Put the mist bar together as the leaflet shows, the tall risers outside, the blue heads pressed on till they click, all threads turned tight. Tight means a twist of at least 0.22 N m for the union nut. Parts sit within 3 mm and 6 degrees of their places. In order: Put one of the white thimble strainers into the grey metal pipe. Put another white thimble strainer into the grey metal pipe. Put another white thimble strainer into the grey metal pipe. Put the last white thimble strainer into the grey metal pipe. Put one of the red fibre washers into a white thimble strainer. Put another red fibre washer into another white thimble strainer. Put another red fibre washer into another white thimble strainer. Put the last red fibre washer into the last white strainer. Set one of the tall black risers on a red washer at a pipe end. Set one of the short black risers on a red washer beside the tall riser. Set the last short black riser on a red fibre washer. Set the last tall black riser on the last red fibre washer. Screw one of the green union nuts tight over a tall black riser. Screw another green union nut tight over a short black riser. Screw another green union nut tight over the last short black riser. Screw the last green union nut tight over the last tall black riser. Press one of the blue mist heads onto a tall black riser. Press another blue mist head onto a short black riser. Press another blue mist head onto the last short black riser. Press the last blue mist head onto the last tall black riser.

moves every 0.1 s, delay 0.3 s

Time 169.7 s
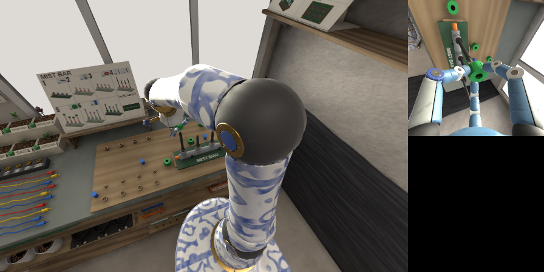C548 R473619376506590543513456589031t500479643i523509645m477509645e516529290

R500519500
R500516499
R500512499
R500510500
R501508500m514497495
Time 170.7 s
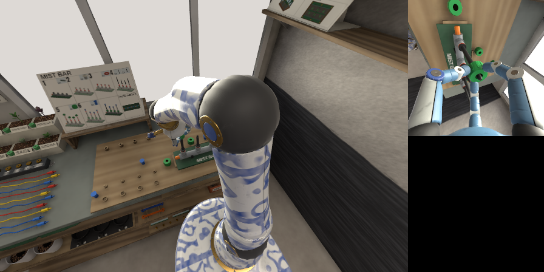C548 R473632376506590544513456589031t500479643i523509645m477509645e512531294

hold
R500508500
R500517500
R500528500
R500535500i486498495
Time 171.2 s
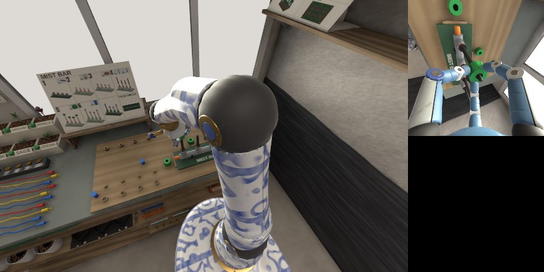C548 R473634376506590544513456589031t500479643i523509645m477509645e511531295

R500539499
R499538499
R500531499m514498495
R500524499
R500516499
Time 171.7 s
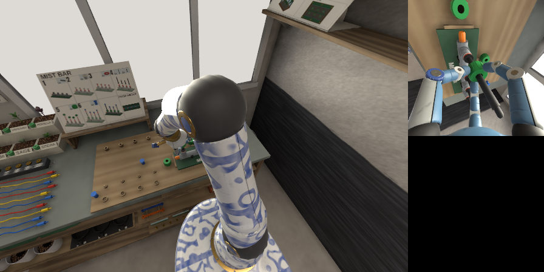C548 R473652376507590544513456589031t500480643i523510645m477509645e502536302

R500511500
R500507500
R500506500500502500500i486497495m513496495
R498504501500511500500
R497503501500522500500i489496496m515495495
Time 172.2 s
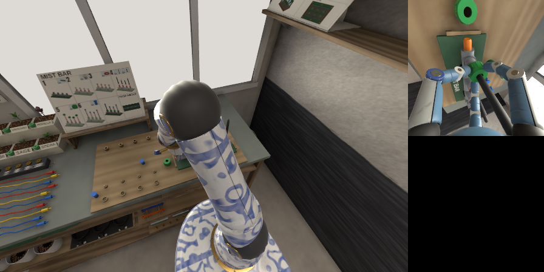C548 R474660376507590544513456589031t500480643i523510645m477510645e495539305

R496502503500536500500
R495502504500547500500m515495494
R495502505499552500500
R495502506499553500500
R496502506500553500500m515494494
